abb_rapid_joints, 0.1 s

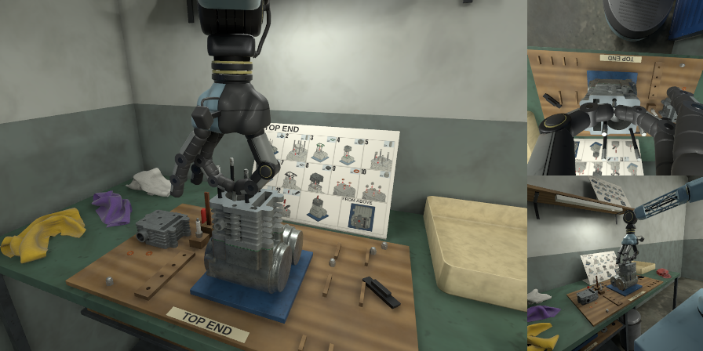R joints 77 51 91 115 -51 74 -64, 585 -140 243, 0 3 -100, -11 99 3, 0, tips 0 -14 158, 30 95 176, 0 9 160, -30 95 176. Torso joints 455. Base. Camera 204 -407 442, 82 45 -35, 48 -88 -1
MoveAbsJ [77.4,50.5,90.9,114.9,-51.4,74.0,-63.7], vmax, fine, tool0;
g_MoveTo 0.1;
Set_thumb [0.0,-14.3,158.4];
Set_index [30.3,94.7,176.2];
Set_middle [0.0,9.1,160.4];
Set_ring [-30.3,95.1,176.0];
Set_torso [455.5];
Set_base [0.0,0.0,0.0];

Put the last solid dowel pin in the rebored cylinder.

MoveAbsJ [77.5,50.5,90.9,115.3,-51.5,73.7,-63.6], vmax, fine, tool0;
g_MoveTo 0.2;
Set_thumb [0.0,-5.4,152.8];
Set_index [30.3,94.4,176.3];
Set_middle [0.0,-5.4,151.8];
Set_ring [-30.3,95.7,175.2];
Set_base [-0.1,0.0,0.0];
